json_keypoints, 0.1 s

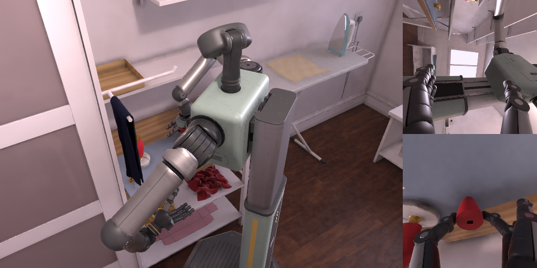R 453 -348 801, 25 -32 -91, 79 61 0, 39, tips 0 -30 144, 23 90 139, 0 27 146, -23 90 139. L 195 139 865, -32 -90 30, 19 25 95, 126, tips 0 76 145, 23 -74 147, 0 -74 147, -23 -74 147. Base. Camera -319 948 2004, 35 -69 -63, -90 -44 -2
{"right": {"points": [422.9, -309.6, 910.5, 429.1, -366.1, 800.7, 476.4, -330.0, 800.9], "thumb": [0.0, -29.9, 144.4], "index": [23.0, 89.9, 139.3], "middle": [0.0, 27.3, 145.9], "ring": [-23.0, 89.7, 139.4]}, "left": {"points": [233.8, 246.8, 828.7, 208.6, 157.8, 934.4, 181.5, 120.6, 795.7], "thumb": [0.0, 75.7, 144.9], "index": [23.0, -74.1, 146.5], "middle": [0.0, -74.1, 146.5], "ring": [-23.0, -74.1, 146.5]}, "base": [0.0, 0.0, 0.000]}

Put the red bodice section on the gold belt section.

{"right": {"points": [422.4, -308.4, 910.6, 434.4, -360.5, 800.9, 470.0, -333.2, 801.0], "thumb": [0.0, -13.8, 140.0], "index": [23.0, 85.7, 142.0], "middle": [0.0, 3.3, 138.0], "ring": [-23.0, 84.6, 142.0]}, "left": {"points": [234.0, 246.7, 828.6, 208.7, 157.7, 934.4, 181.8, 120.5, 795.7], "thumb": [0.0, 75.8, 144.9]}, "base": [0.1, 0.0, 0.000]}
